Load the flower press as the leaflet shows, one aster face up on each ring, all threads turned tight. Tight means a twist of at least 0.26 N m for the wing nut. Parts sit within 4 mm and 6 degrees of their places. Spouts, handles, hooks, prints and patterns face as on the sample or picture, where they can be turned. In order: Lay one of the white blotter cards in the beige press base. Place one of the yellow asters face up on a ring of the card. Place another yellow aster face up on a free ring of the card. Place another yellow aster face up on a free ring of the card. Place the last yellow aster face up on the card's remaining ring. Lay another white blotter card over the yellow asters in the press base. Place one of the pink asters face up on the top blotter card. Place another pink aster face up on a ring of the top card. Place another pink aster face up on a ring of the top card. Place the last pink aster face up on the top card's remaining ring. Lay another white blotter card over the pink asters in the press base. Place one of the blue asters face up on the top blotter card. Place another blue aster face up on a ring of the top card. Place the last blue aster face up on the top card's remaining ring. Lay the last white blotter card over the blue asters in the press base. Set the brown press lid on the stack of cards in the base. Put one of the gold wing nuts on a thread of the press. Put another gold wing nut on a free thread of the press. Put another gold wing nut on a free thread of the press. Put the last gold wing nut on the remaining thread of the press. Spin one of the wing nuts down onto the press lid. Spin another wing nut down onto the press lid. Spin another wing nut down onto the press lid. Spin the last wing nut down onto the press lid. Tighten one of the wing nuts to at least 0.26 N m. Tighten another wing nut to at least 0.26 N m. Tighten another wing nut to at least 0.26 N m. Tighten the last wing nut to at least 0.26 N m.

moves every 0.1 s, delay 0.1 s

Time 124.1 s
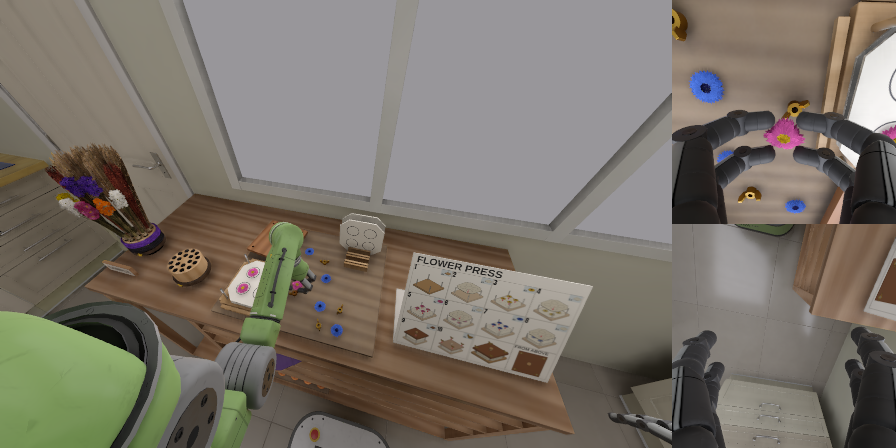C544 R647650245500600500503500600126t518426647i518574647m482574647r482426647e575610233 L465674352500600500403500526018t518518630i518484630m482485630r482517630e458622277

L444492491m500499500
L448492491
L455493492
L468495494
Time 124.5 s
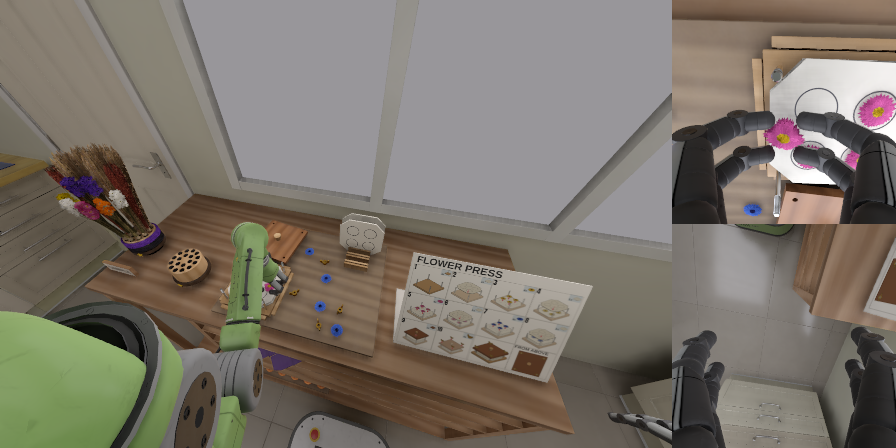C544 R647650245500600500503500600126t518426647i518574647m482574647r482426647e575610234 L445671349500600500403500526017t518518630i518484630m482484630r482517630e454621274

L479496496i500499500m500499500
L490498498
hold
hold
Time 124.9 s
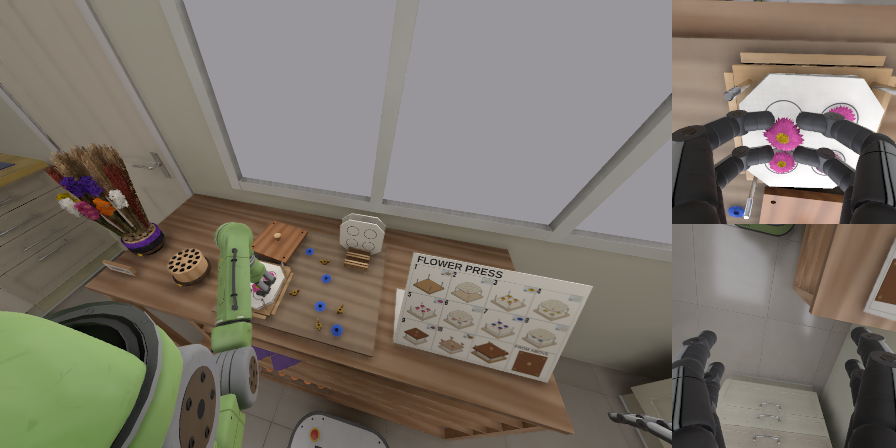C544 R647649245500600500503500600126t518426647i518574647m482574647r482426647e575610234 L435670348500600500403500526018t518518630i518484630m482483630r482517630e452621274

hold
hold
hold
L500499499
hold
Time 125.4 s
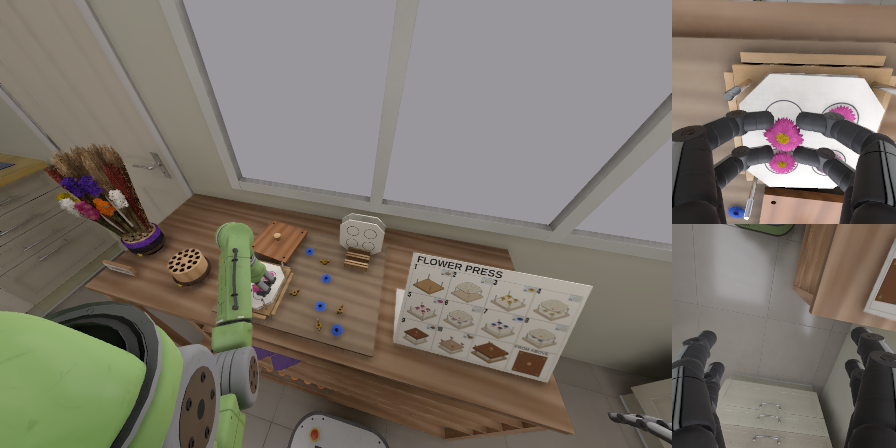C544 R647649245500600500503500600126t518426647i518574647m482574647r482426647e575610233 L435669348500600500403500526018t518517630i518483630m482483630r482517630e452621274

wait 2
L499502499
L499505499
L500509499
L500512499500499499500
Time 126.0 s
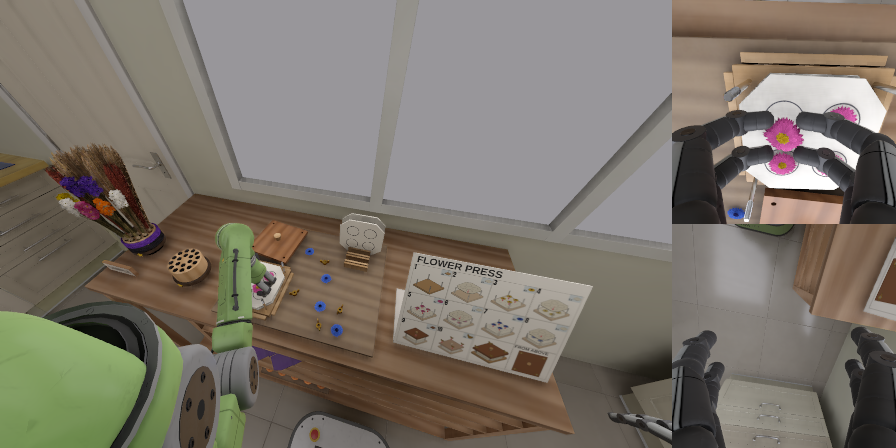C544 R647650245500600500503500600126t518426647i518574647m482574647r482426647e575610234 L435670348500600500403500526018t518517630i518483630m482483630r482517630e452621274

L500513499
L499512499
L499508499
L500505499
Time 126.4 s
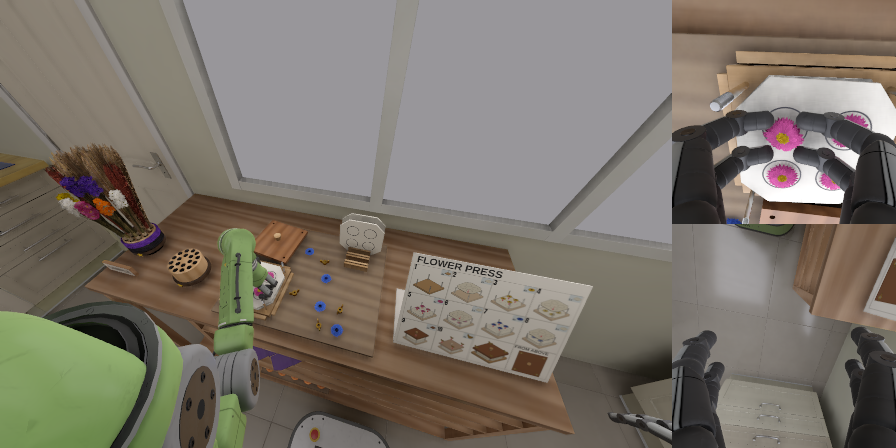C544 R647649245500600500503500600126t518426647i518574647m482574647r482426647e575610233 L436676348501600500403501525018t518517630i518483630m482483630r482517630e452623273

Lt500501500i500498500m500499500r500501500
Lt500503500i500496500m500497500r500503500
Lt500504501i500495501m500496501r500504501
hold
